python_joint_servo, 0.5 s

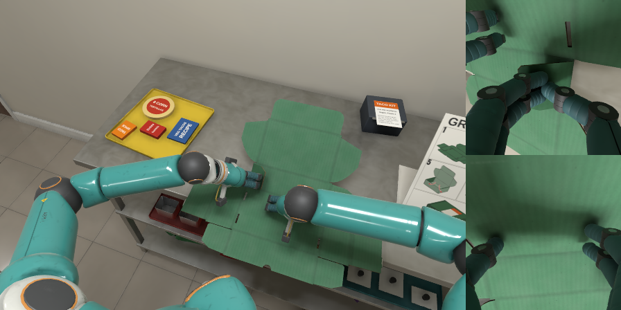R joints 88 40 -86 109 57 -73 3, 471 -37 882, 41 6 -91, -4 100 4, 90, tips 0 -54 146, 12 53 146, -12 53 147. L joints 51 52 -47 114 49 -56 -32, 515 86 914, 53 -47 -70, 27 88 -38, 0, tips 0 7 142, 12 -3 146, -12 -3 146. Torso joints 483. Base. Camera 45 -21 1633, 58 21 -79, 34 -94 0
right.servo_j([1.530, 0.705, -1.503, 1.905, 0.989, -1.274, 0.048])
right.gripper.move(0.090)
right.move_thumb(0.000, -0.054, 0.146)
right.move_index(0.012, 0.053, 0.146)
right.move_middle(-0.012, 0.053, 0.147)
left.servo_j([0.884, 0.910, -0.825, 1.993, 0.849, -0.976, -0.550])
left.gripper.move(0.000)
left.move_thumb(0.000, 0.007, 0.142)
left.move_index(0.012, -0.003, 0.146)
left.move_middle(-0.012, -0.003, 0.146)
torso.move(0.483)
base.move(0.000, 0.000, 0.000)

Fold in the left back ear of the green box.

right.servo_j([1.524, 0.689, -1.516, 1.889, 0.979, -1.278, 0.052])
right.gripper.move(0.096)
right.move_thumb(0.000, -0.055, 0.145)
right.move_index(0.012, 0.063, 0.146)
left.servo_j([0.913, 0.810, -0.870, 1.957, 0.686, -1.052, -0.473])
left.move_thumb(0.000, -0.021, 0.124)
left.move_index(0.012, 0.019, 0.132)
left.move_middle(-0.012, 0.020, 0.132)
torso.move(0.482)
